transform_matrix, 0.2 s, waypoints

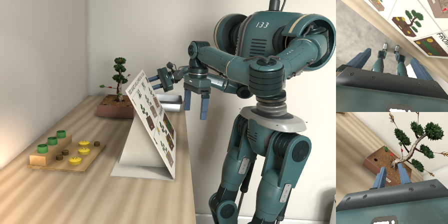R 353 -465 1006, 91 -23 -34, 9 -70 71, 33. L 360 59 1019, 0 0 -100, 0 -100 0, 110. Base. Camera 895 1039 1317, -39 -88 -26, -92 39 5
right matrix: 0.397 0.088 0.914 0.353 0.676 -0.701 -0.226 -0.465 0.621 0.707 -0.337 1.006; gripper: 0.033
left matrix: 1.000 0.000 0.000 0.360 0.000 -1.000 0.000 0.059 0.000 0.000 -1.000 1.019; gripper: 0.110
base: 0.000 0.000 0.000

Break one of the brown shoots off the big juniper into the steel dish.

right matrix: 0.340 0.054 0.939 0.383 0.777 -0.578 -0.248 -0.449 0.530 0.814 -0.238 1.025
base: 0.000 0.000 -0.001
